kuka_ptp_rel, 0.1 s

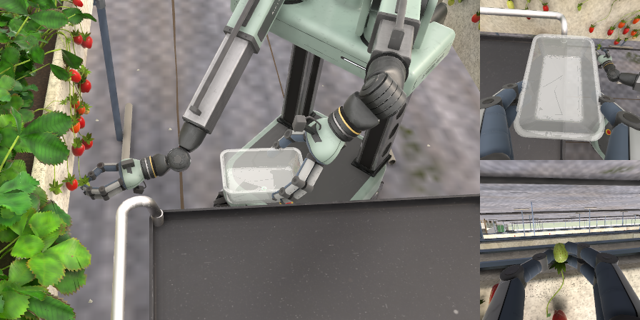R joints -8 56 237 -108 -47 37, 781 -238 655, 78 -59 -18, 60 80 0, 14, tips 0 -16 145, 12 15 146, -12 16 147. L joints 21 102 148 36 -84 26, 681 258 998, 46 -45 -77, -70 -71 0, 94, tips 0 57 146, 12 -55 147, -12 -53 147. Torso joints 557. Camera 1291 592 1786, -55 -38 -74, -62 78 6

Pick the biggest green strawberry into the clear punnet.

R: PTP_REL {A1 -1.29, A2 1.03, A3 -18.9, A4 4.74, A5 1.39, A6 -4.26}
R: GRIP(0.0)
L: GRIP(79.0)
